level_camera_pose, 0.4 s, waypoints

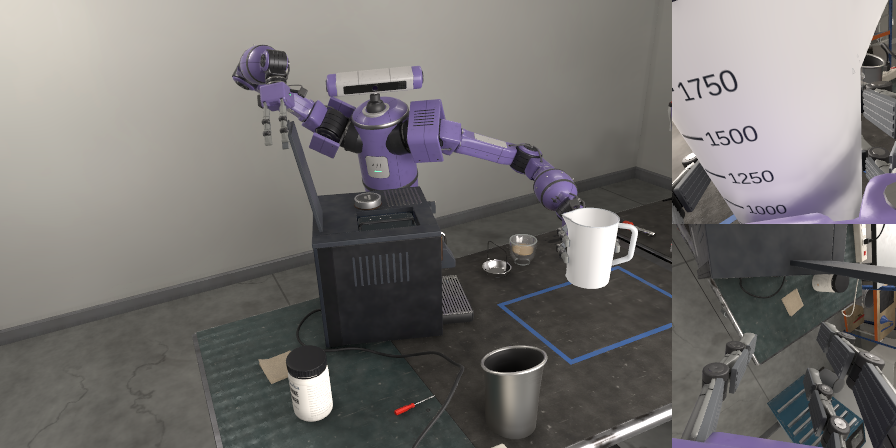R -210 443 1598, 1 85 -52, -23 -51 -83, 60. L 641 771 1347, -14 5 -99, -99 4 14, 118. Camera 987, -4 42 91, 100 10 0
R448611649501585448477449417060 L660693587486505401401504514118

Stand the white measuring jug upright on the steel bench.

R451610646501575434451443434050 L670708589479505402402504521108
